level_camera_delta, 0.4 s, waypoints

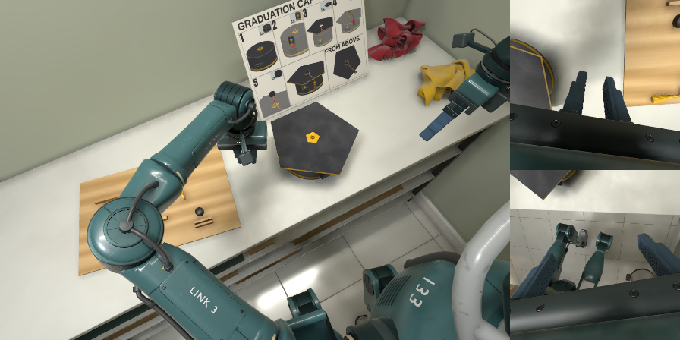R 351 503 367, -25 97 -6, 75 23 62, 110. L -66 618 367, 2 100 -2, -100 2 5, 23. Base. Camera 754, -6 88 47, 100 7 0

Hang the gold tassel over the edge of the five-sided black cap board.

R500500500 L359518467497469498500 B500500500
